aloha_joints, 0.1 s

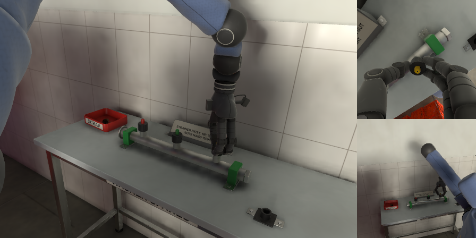R joints 131 11 112 114 46 25 -33, 466 -748 906, 0 0 -100, -100 8 0, 26, tips 0 -25 177, 15 23 178, -15 24 178. Torso joints 561. Base. Camera -159 -408 1293, 87 -29 -40, -30 -95 4
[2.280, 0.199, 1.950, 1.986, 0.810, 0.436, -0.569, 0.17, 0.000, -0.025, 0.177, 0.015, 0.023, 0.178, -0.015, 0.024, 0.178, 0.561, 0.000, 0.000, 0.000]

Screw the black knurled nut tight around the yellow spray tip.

[2.326, 0.213, 1.990, 1.992, 0.731, 0.447, -0.155, 0.07, 0.000, -0.012, 0.173, 0.015, 0.016, 0.176, -0.015, 0.015, 0.175, 0.562, 0.000, 0.000, 0.000]
